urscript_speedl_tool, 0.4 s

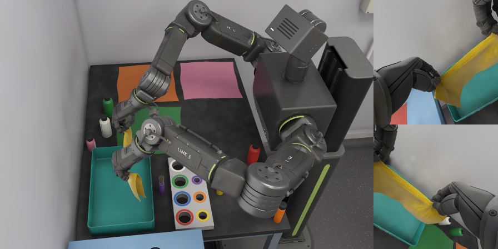R -167 879 793, 0 100 0, -99 0 -12, 0, tips 12 46 99, 20 49 106, 3 50 105, -11 42 102, -23 43 92. L -147 880 639, 0 100 0, 99 0 12, 0, tips 16 -43 100, 18 -52 106, 4 -38 104, -10 -39 103, -23 -40 92. Base. Camera 1107, 2 73 68, 100 -3 0

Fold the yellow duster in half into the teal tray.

speedl(in_tool([0.002, -0.006, 0.082, 0.00, 0.00, 0.00]), a=5) # right
rq_move(255) # right
set_thumb([0.000, 0.000, 0.000]) # right
set_index([0.000, 0.000, 0.000]) # right
set_middle([0.000, 0.000, 0.000]) # right
set_ring([0.000, 0.000, 0.000]) # right
set_little([0.000, 0.000, 0.000]) # right
speedl(in_tool([0.000, 0.006, 0.081, 0.00, 0.00, 0.00]), a=5) # left
rq_move(255) # left
set_thumb([0.000, 0.000, 0.000]) # left
set_index([0.000, 0.000, 0.000]) # left
set_middle([0.000, 0.000, 0.000]) # left
set_ring([0.000, 0.000, 0.000]) # left
set_little([0.000, 0.000, 0.000]) # left
set_base([0.000, 0.000, 0.000])
